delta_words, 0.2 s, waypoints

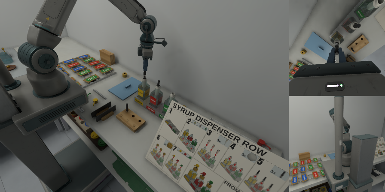R 29 396 717, -1 100 0, 12 0 -99, 11. Base. Camera 648, 4 64 76, 100 -6 0

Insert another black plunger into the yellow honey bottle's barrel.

R down 8 close 11 B500500500
